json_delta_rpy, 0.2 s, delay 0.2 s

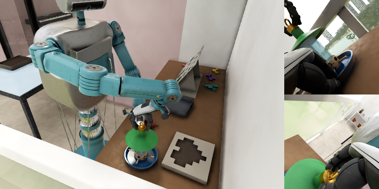R 495 -178 198, 1 0 -100, -98 -18 -1, 30, tips 14 24 125, 23 68 125, 7 70 126. L 450 -116 21, 28 -42 -86, -48 72 -50, 0, tips 17 -42 123, 21 -56 125, 8 -55 125. Base. Camera 767 -711 757, -38 74 -55, 88 47 3

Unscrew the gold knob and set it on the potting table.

{"right": {"position": {"x": 0.2, "y": 0.2, "z": -0.3}, "rotation": {"roll": 0.2, "pitch": 0.2, "yaw": -25.3}, "grip": 0.42, "thumb": {"thumb_x": 0.2, "thumb_y": 1.7, "thumb_z": 0.3}}, "left": {"middle": {"middle_x": 0.6, "middle_y": 1.2, "middle_z": -0.9}}}
